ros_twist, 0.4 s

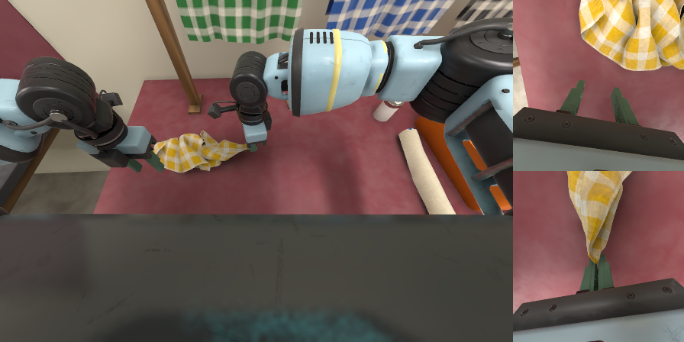R 474 12 861, 0 0 -100, 98 21 0, 3. L 383 268 904, 0 -1 -100, 0 -100 1, 46. Base. Head 0 63. Camera 183 0 1275, 45 0 -89, 0 -100 0

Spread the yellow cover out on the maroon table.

right_twist: {linear: {x: -0.017, y: -0.139, z: 0.027}, angular: {x: 0.00, y: -0.02, z: -0.10}}
right_gripper: {position: 0.003}
left_twist: {linear: {x: 0.000, y: 0.000, z: 0.000}, angular: {x: 0.00, y: 0.00, z: 0.00}}
left_gripper: {position: 0.046}
cmd_vel: {linear: {x: 0.000, y: 0.000}, angular: {z: 0.000}}
head: {pan: 0.00, tilt: 0.00}
